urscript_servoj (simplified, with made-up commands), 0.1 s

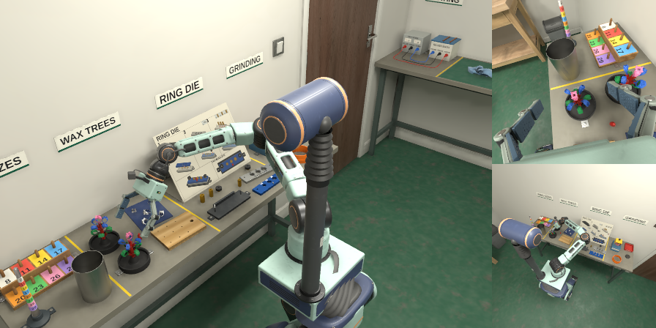R joints 31 73 89 98 130 -48 -34, 512 353 157, -1 69 -73, 100 2 0, 138. Torso joints 290. Base. Camera -562 857 1135, 59 -59 -55, -72 -69 -3
servoj([0.5360, 1.2672, 1.5487, 1.7024, 2.2653, -0.8424, -0.5969])
rq_move(0)
set_torso([0.290])
set_base([0.000, 0.000, 0.0000])

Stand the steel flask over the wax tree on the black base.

servoj([0.5234, 1.2481, 1.5828, 1.6716, 2.2919, -0.8826, -0.5980])
